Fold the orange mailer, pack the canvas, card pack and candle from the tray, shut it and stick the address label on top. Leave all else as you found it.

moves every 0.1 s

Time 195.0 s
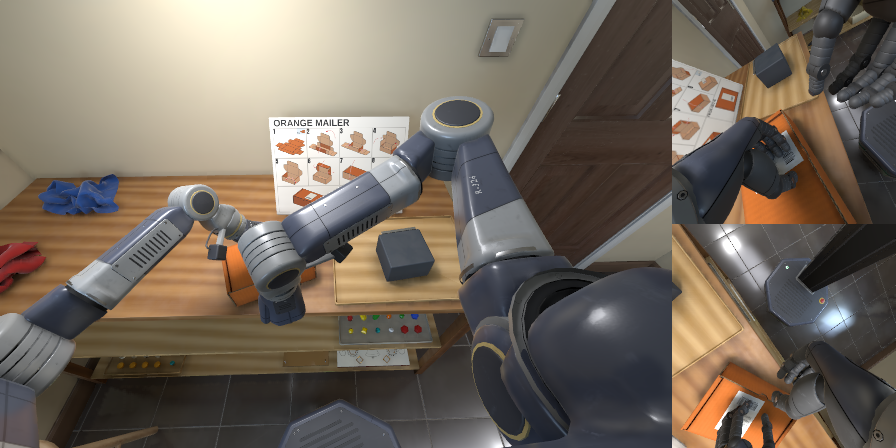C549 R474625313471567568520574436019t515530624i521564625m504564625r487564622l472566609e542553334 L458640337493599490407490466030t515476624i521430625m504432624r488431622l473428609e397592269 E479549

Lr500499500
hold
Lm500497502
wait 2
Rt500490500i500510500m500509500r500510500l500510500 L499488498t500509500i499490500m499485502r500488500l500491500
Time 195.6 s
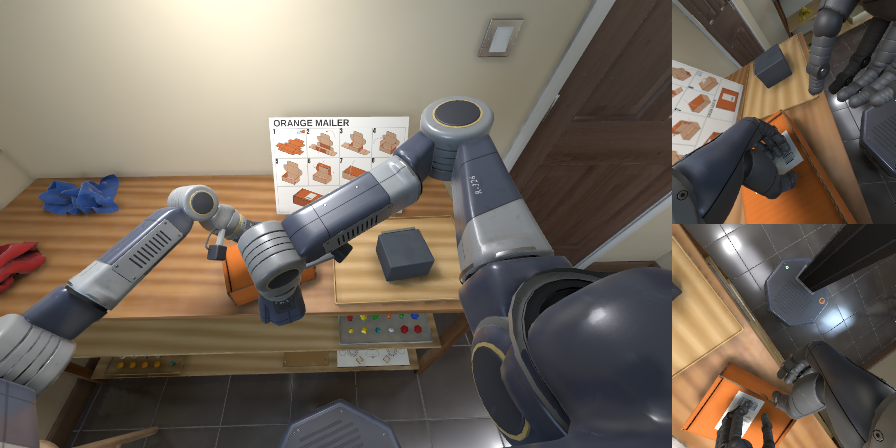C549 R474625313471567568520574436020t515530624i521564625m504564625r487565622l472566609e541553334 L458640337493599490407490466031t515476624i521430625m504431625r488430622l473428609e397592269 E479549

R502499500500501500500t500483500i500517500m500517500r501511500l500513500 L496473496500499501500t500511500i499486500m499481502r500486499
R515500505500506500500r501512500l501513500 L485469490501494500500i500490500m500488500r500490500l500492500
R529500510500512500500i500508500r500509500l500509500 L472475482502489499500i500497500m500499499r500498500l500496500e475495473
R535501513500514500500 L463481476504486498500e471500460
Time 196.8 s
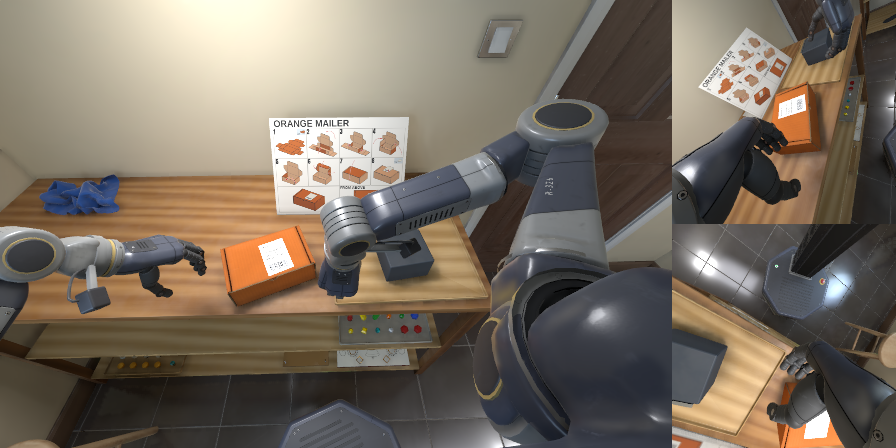C549 R506627327502567574491574433053t515513624i521581625m504581625r487581622l472583610e573551328 L422621315500600500434501425053t515487624i521419625m504419625r488418622l472417609e379594228 E479549

hold
hold
hold
L501499498
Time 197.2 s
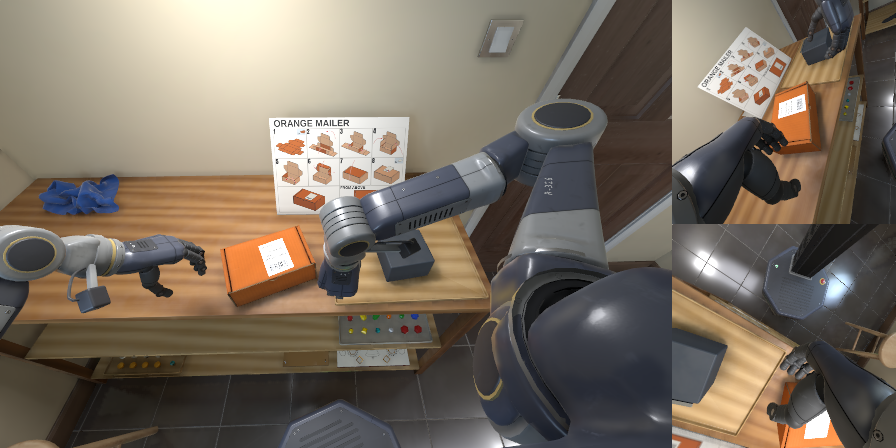C549 R506627327502567574491574433053t515513624i521581625m504581625r487581622l472583610e573551328 L422621315500600500434500425053t515487624i521419625m504419625r488418622l472417609e379594228 E479549

hold
hold
hold
L501499499
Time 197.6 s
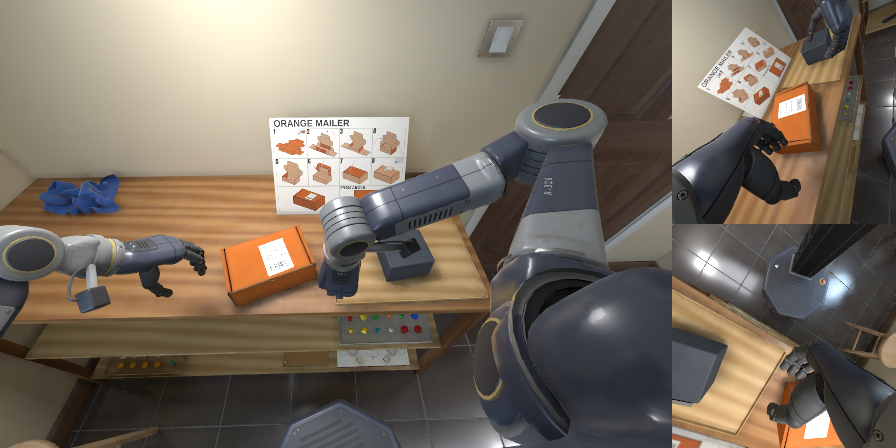C549 R505627327502567574491574433053t515513624i521581625m504581625r487581622l472583610e573551328 L422621315500600500434500425053t515487624i521419625m504419625r488418622l472417609e379594228 E479549

hold
hold
hold
hold
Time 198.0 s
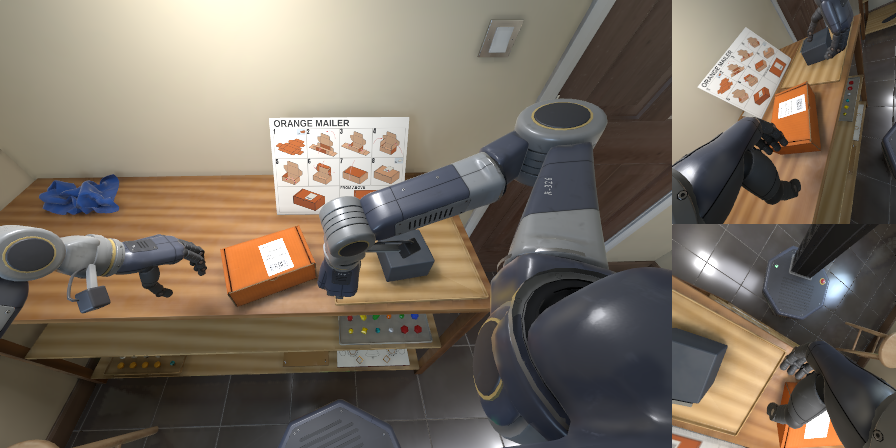C549 R505627327502567574491574433053t515513624i521581625m504581625r487581622l472583610e573551328 L422621315500600500434500425053t515487624i521419625m504419625r488418622l472417609e379594228 E479549

done
